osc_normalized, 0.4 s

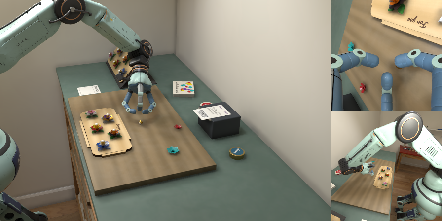R 494 -37 71, -24 -75 -62, 10 62 -78, 26, tips 0 -21 133, 18 11 133, -18 11 132. Base. Camera 172 -1209 761, 30 82 -49, 94 -33 1

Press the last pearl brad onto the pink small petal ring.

[-0.008, -0.002, 0.018, 0.417, -0.019, 0.213, 0.62, 0.000, 0.000, 0.000, 0.000, 0.000, 0.000, 0.000, 0.000, 0.000, 0.000, 0.000, 0.000]
